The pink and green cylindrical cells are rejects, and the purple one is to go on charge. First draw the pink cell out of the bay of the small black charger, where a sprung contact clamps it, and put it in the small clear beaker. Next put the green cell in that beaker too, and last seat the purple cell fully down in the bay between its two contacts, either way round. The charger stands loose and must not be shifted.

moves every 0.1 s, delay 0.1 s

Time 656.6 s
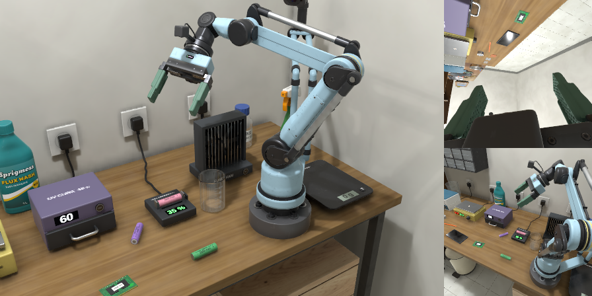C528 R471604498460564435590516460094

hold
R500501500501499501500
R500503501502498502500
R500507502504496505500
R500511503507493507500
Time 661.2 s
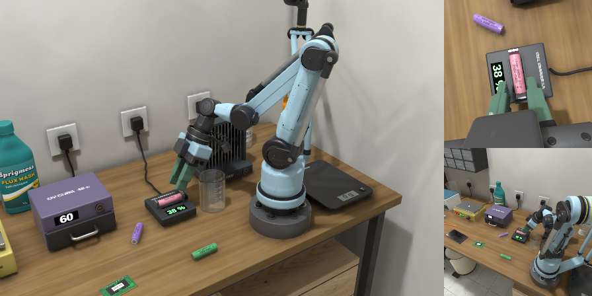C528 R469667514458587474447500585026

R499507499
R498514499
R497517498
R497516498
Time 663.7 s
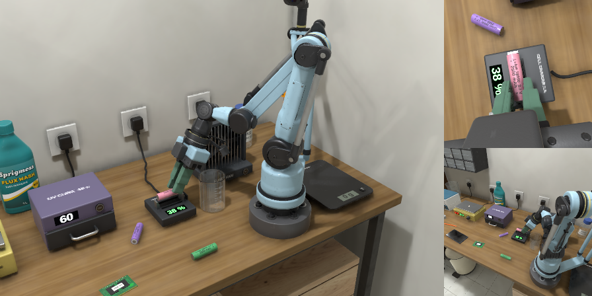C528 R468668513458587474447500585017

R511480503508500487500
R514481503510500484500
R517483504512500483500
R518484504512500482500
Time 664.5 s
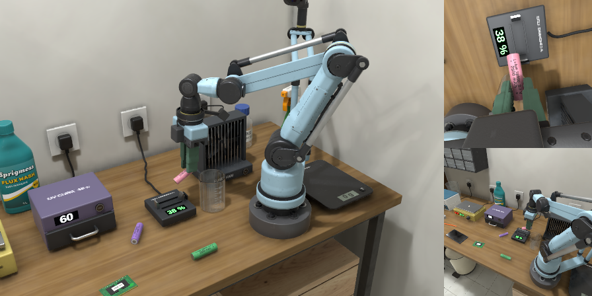C528 R479654515497600499447499585017

R521486505512500482500
R521487505512500482500
R521489504511500482500
R519493504510500484500
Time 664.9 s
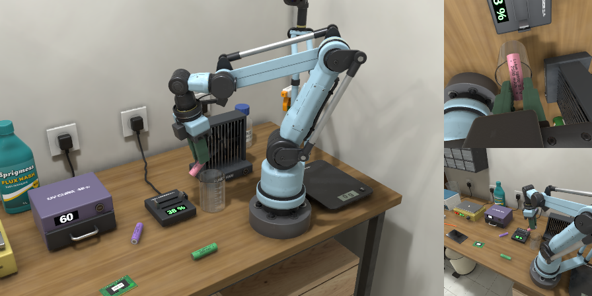C528 R487648517521597514447499585017

R513497503507500488500
R508500502504500493500
R504501501502500496500
hold
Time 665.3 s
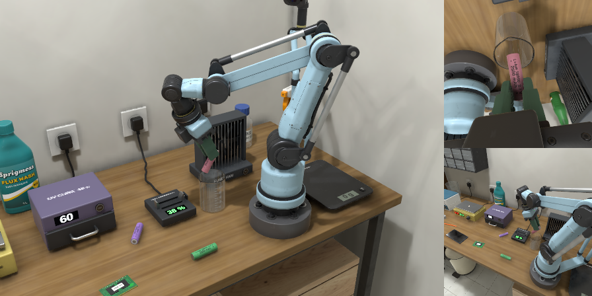C528 R493646518537590524447500585017

hold
hold
R500504500
R500508500
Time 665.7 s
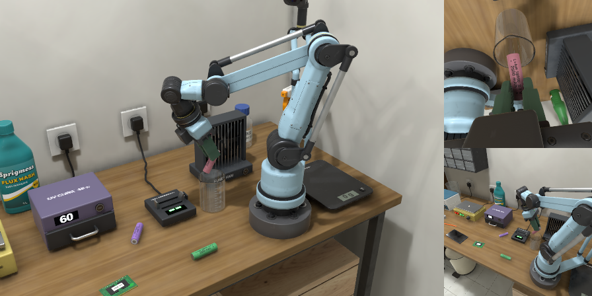C528 R493647518539589524447500585017

R500516500
R500523500
R500530500
R500531500499500501500
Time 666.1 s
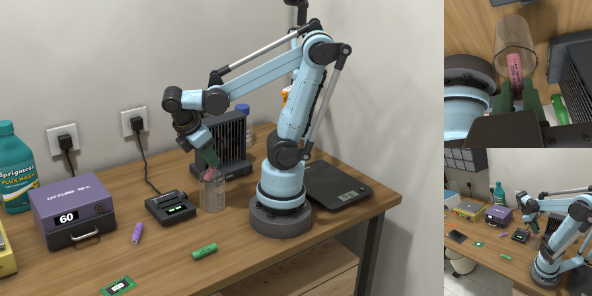C528 R494652518539589524447500585017

R500529500498500503500
R500526500497500505500
R501521500495500508500
R501517501493500511500
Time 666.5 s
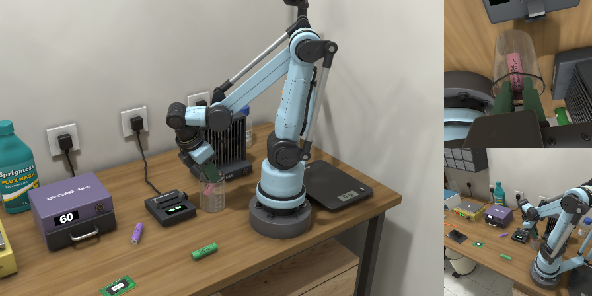C528 R494664519536591522447500585017

R501515501494500510500
R501513501495500508500
R500510500
R501507500498500503510
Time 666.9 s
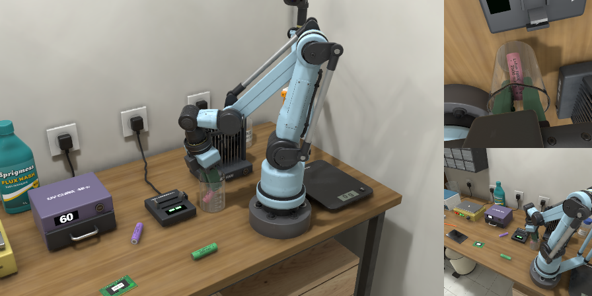C528 R494671519523596514447500585017

R500503500499500501505
hold
R499500500
R500501500501500500495
